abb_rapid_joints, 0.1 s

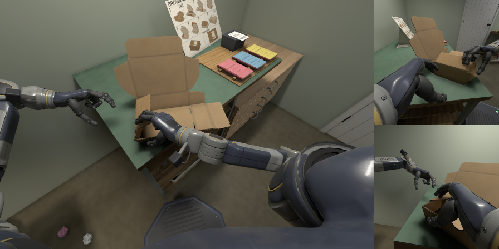R joints 58 43 -109 131 -5 -39 75, 383 58 898, 28 71 -65, 79 22 58, 67, tips 15 6 125, 24 88 125, 7 89 126, -10 40 66, -21 39 60. L joints 54 67 -62 68 120 -90 -28, 494 197 910, -40 -56 -73, -62 75 -24, 73, tips 15 -3 124, 24 -91 126, 7 -91 126, -10 -40 66, -21 -39 60. Torso joints 447. Base. Head -14 54. Camera 103 -17 1298, 56 -14 -81, -25 -97 0
T_ROB_R: MoveAbsJ [58.0,42.5,-109.1,130.9,-4.7,-39.5,75.2], vmax, fine, tool0;
T_ROB_R: g_MoveTo 67.0;
T_ROB_R: Set_thumb [14.7,6.3,124.7];
T_ROB_R: Set_index [23.8,87.6,125.5];
T_ROB_R: Set_middle [6.8,89.0,125.6];
T_ROB_R: Set_ring [-9.8,40.1,65.6];
T_ROB_R: Set_little [-21.5,39.0,60.0];
T_ROB_L: MoveAbsJ [53.5,66.8,-62.2,67.6,120.2,-89.5,-28.4], vmax, fine, tool0;
T_ROB_L: g_MoveTo 72.8;
T_ROB_L: Set_thumb [15.0,-2.9,124.3];
T_ROB_L: Set_index [24.0,-90.6,125.6];
T_ROB_L: Set_middle [6.6,-90.9,125.5];
T_ROB_L: Set_ring [-9.7,-40.2,66.0];
T_ROB_L: Set_little [-21.4,-39.3,59.8];
Set_torso [446.8];
Set_base [0.0,0.0,0.0];
Set_head [-14.4,54.4];

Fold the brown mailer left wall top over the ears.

T_ROB_R: MoveAbsJ [57.9,42.6,-109.0,130.7,-4.5,-39.5,75.3], vmax, fine, tool0;
T_ROB_R: g_MoveTo 66.2;
T_ROB_R: Set_thumb [14.9,6.5,124.7];
T_ROB_R: Set_index [23.8,86.9,125.5];
T_ROB_R: Set_middle [6.2,87.6,125.7];
T_ROB_R: Set_ring [-9.8,40.4,65.6];
T_ROB_R: Set_little [-21.1,39.1,60.2];
T_ROB_L: MoveAbsJ [54.1,64.6,-62.8,66.1,120.1,-87.5,-23.3], vmax, fine, tool0;
T_ROB_L: Set_thumb [15.1,-2.6,125.0];
T_ROB_L: Set_index [23.9,-90.2,125.6];
T_ROB_L: Set_middle [6.6,-90.7,125.5];
T_ROB_L: Set_ring [-9.8,-40.3,66.4];
T_ROB_L: Set_little [-21.3,-39.2,59.9];
Set_head [-14.2,54.4];
